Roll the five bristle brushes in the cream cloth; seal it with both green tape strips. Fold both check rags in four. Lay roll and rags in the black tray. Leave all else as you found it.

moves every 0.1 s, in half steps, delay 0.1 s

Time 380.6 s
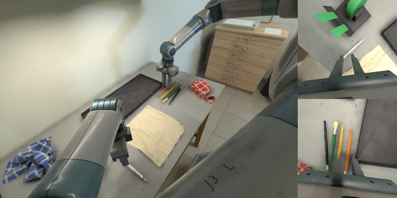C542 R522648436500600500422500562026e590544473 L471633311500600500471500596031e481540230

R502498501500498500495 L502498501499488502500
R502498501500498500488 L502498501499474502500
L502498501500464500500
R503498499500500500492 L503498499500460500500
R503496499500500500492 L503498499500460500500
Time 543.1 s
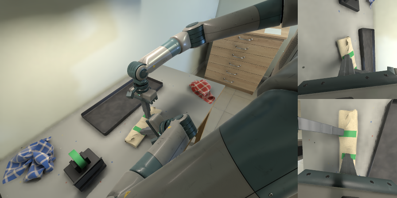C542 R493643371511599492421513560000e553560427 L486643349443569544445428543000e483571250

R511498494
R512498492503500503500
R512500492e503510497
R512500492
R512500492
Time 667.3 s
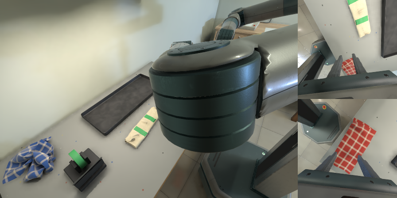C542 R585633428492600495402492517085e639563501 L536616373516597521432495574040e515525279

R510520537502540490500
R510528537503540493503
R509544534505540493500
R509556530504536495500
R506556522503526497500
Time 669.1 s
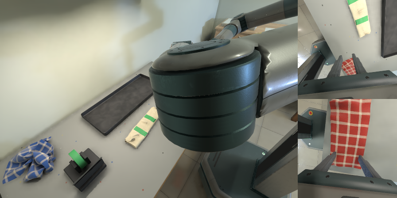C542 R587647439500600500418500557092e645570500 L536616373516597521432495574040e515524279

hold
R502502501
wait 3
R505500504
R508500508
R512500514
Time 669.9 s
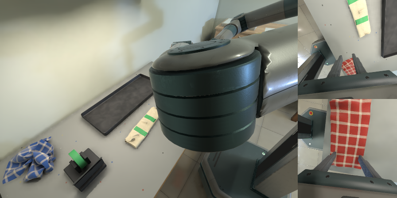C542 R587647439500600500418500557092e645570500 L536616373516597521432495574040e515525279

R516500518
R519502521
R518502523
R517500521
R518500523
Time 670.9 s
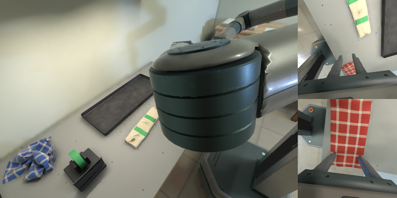C542 R593647448500600500418500557092e654568505 L536616373516597521432495574040e515524279

R515502520
R513500514
R509502510
hold
hold
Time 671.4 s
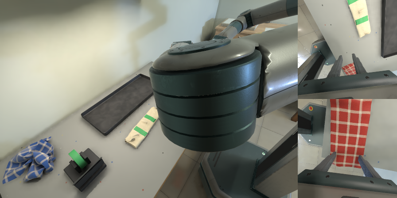C542 R595647451500600500418500557092e657567507 L536616373516597521432495574040e515525279

R504500502501500503500
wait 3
R504502502
hold
R505502504
R508502508
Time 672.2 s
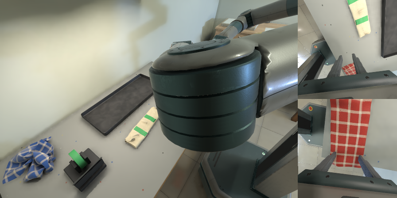C542 R595647451499600500418500557092e658567507 L536616373516597521432495574040e515524279

R509502508
R509502508500498500500
R508502508
R506502507
R505502504502500501500
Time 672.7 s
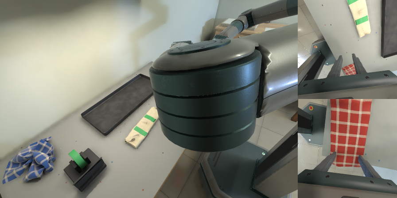C542 R596647452500600499417500556092e659566508 L536616373516597521432495574040e515525279

hold
hold
hold
hold
R505492504501498503495
R508480506500498504490
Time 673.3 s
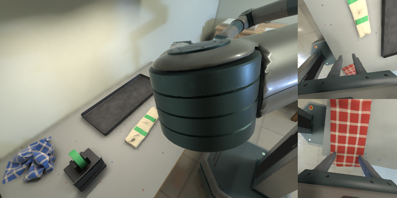C542 R597647452500600500418500557092e660566508 L536616373516597521432495574040e515525279

R518462514496498509490
R530446522490496518490
R540440533485494524492
R550440537484494528489
R552444540482492531500
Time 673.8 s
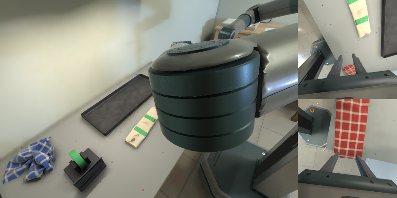C542 R601638457489599494416494554061e672561513 L536616373516597521432495574040e515524279

R552448540482492531492
R551452539482492531500
R546456535481494529497
R536466527485496524500
R524476519488496517500
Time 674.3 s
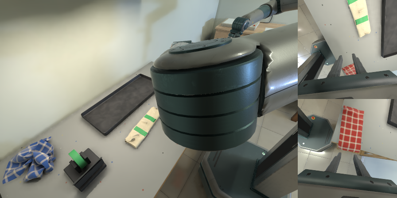C542 R612628465468593479416483551050e705550517 L536616373516597521432495574040e515525279

R513488510
hold
hold
hold
hold
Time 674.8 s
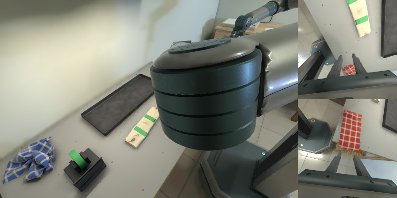C542 R614626468464590475416480551050e715546516 L536616373516597520432495574040e515525279

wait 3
R500500496499502502500
R497500488497502503500
R494502478492502503500
R490504467487504505500
R488506458482506505500
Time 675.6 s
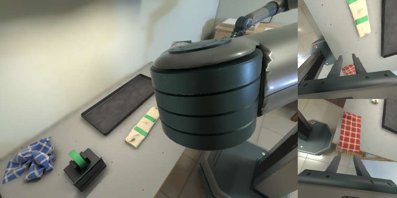C542 R613626465462589473417481552050e715546515 L536616373516597521432495574040e515525279

R485506448480508507500
R482504440475510507500
R481502433470510509500
R478502425466512509500
R476498420463516510500e500546485
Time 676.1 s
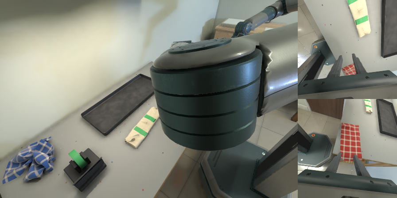C542 R610628453456581461421487561050e714551514 L536616373516597521432495574040e515525279

R475494417460518511500e502550481
R473490416456520511500e508556477
R473486416451522512500
R472482418450526511500
R472478423448528510500
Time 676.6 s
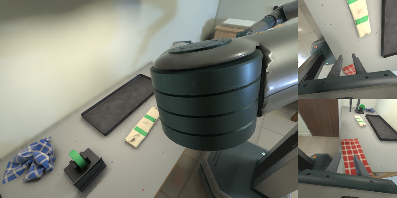C542 R604626435444562444432504573050e715562510 L536616373516597521432495574040e515525279

R473474427444532509500e516562463
R475470437442534508500e520564459
R477468447440536507500e525564452
R479468458440538507500
R480470470439540504500
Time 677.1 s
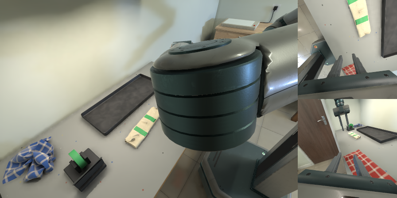C542 R598620421428534440450534579050e719575503 L536616373516597521432495574040e515525279

R484472482439542504500
R488476497440544503500e536554442
R496482509440546503500e540550439
R502490520443548501500e545548432
R510498528445548502500e545542430
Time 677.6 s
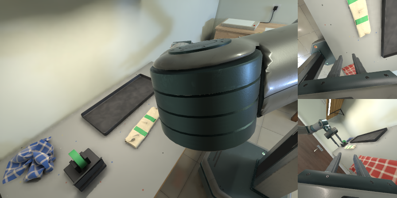C542 R595616419410509457474569568050e726587490 L536616373516597521432495574040e515525279

R516506538445550500500e548538429
R527512544448550499500e549534427
R536520548451550498500e551528428
R542524549455548498500e551522428
R550530550459548500500e548518429
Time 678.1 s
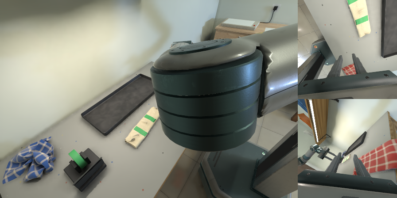C542 R600618428400499491496591541050e737594476 L536616373516597521432495574040e515525279

R556534548461546499500e547514431
R560538548466546498500e546510435
R562536542468542497500e542506438
R564536538473540497500
R565534532476536496500
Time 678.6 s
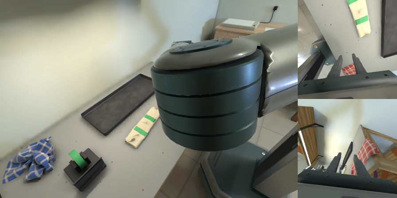C542 R612626439403503524507599514050e748597462 L536616373516597521432495574040e515525279

R563532530480534496500
R559528525482530497500
R554524521486526496500
R546520515488522497500
R536516511490518498500
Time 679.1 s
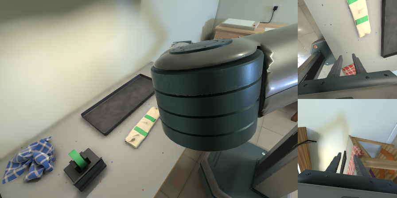C542 R624632445411511544511599498050e755596453 L536616373516597521432495574040e515525279

R527512507494514499500
R517506505496508498500
R510502502
hold
hold
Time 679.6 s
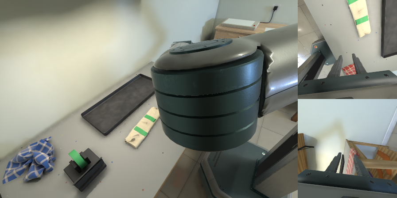C542 R629634447415514550512599493050e757595449 L536616373516597521432495574040e515525279

hold
R501504498501502503500
R497512497501502503506
R491526496502504505500
R486538498502504505500
R480546500504504506500
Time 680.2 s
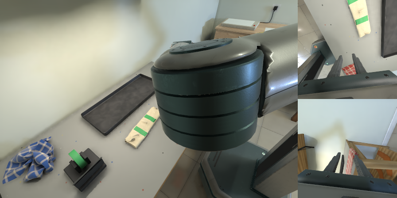C542 R628637446415512551510599494056e756597447 L536616373516597521432495574040e515525279

R476548500504504506500
R472546503504504506500
R470540504503504503505
R476532505501504503500
R482520505
